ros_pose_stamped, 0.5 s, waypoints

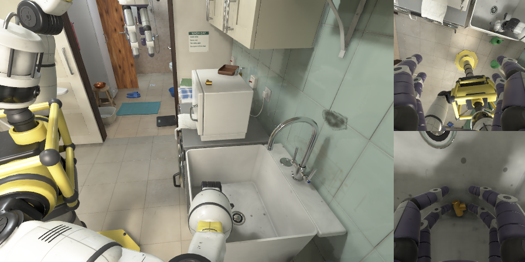R 670 -391 31, 5 -1 -100, -22 -97 0, 50, tips 29 -39 234, 29 37 234, -29 38 234, -29 -38 234. L 564 93 882, 0 0 -100, -16 -99 0, 202, tips 29 117 235, 29 -117 235, -29 -117 234, -29 117 235. Camera 334 -835 1059, 40 72 -57, 87 -49 0
right_pose: {position: {x: 0.6697, y: -0.3907, z: 0.0306}, orientation: {x: 0.993, y: -0.113, z: 0.024, w: 0.005}}
right_gripper: {position: 0.0502}
right_thumb: {thumb_x: 0.0295, thumb_y: -0.0387, thumb_z: 0.2337}
right_index: {index_x: 0.0295, index_y: 0.0372, index_z: 0.2336}
right_middle: {middle_x: -0.0295, middle_y: 0.0381, middle_z: 0.2336}
right_ring: {ring_x: -0.0295, ring_y: -0.0378, ring_z: 0.2337}
left_pose: {position: {x: 0.5637, y: 0.0930, z: 0.8815}, orientation: {x: 0.997, y: -0.081, z: 0.001, w: 0.000}}
left_gripper: {position: 0.2017}
left_thumb: {thumb_x: 0.0295, thumb_y: 0.1168, thumb_z: 0.2345}
left_index: {index_x: 0.0295, index_y: -0.1168, index_z: 0.2345}
left_middle: {middle_x: -0.0295, middle_y: -0.1169, middle_z: 0.2345}
left_ring: {ring_x: -0.0295, ring_y: 0.1168, ring_z: 0.2345}

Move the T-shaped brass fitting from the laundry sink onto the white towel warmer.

right_pose: {position: {x: 0.6697, y: -0.3908, z: 0.0276}, orientation: {x: 0.993, y: -0.113, z: 0.027, w: 0.003}}
right_gripper: {position: 0.0534}
right_thumb: {thumb_x: 0.0295, thumb_y: -0.0393, thumb_z: 0.2351}
right_index: {index_x: 0.0295, index_y: 0.0393, index_z: 0.2352}
right_middle: {middle_x: -0.0295, middle_y: 0.0394, middle_z: 0.2348}
right_ring: {ring_x: -0.0295, ring_y: -0.0403, ring_z: 0.2349}
left_pose: {position: {x: 0.5638, y: 0.0926, z: 0.8814}, orientation: {x: 0.997, y: -0.081, z: 0.000, w: 0.000}}
